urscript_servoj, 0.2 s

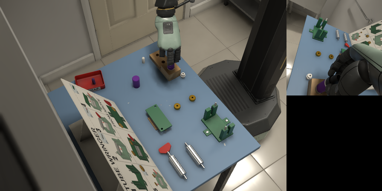R joints -7 12 99 29 -95 -58, 545 160 123, -2 -7 -100, 31 95 -8, 19, tips 20 35 148, 31 72 149, 8 73 149, -13 52 67. Torso joints 832. Base. Camera 900 869 1036, -17 -53 -83, -93 37 -4
servoj([-0.1212, 0.2077, 1.7260, 0.5100, -1.6554, -1.0135])
rq_move(213)
set_thumb([0.020, 0.035, 0.148])
set_index([0.031, 0.072, 0.149])
set_middle([0.008, 0.073, 0.149])
set_ring([-0.013, 0.052, 0.067])
set_torso([0.832])
set_base([0.000, 0.000, 0.0000])

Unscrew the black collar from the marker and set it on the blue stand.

servoj([-0.1241, 0.2963, 1.6006, 0.5914, -1.8122, -1.3331])
rq_move(247)
set_thumb([0.021, 0.060, 0.140])
set_index([0.029, 0.064, 0.146])
set_middle([0.008, 0.063, 0.145])
